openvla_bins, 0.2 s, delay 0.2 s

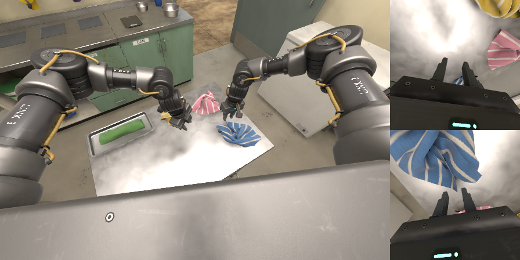R 185 -72 769, -1 50 87, -94 30 -19, 32. L -39 -28 684, 22 37 90, 45 -86 24, 36. Base. Head -7 60. Camera 1535, 1 -50 -87

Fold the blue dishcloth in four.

126 133 139 128 128 128 73 128 128 128 128 128 128 84 128 128 128 128 128
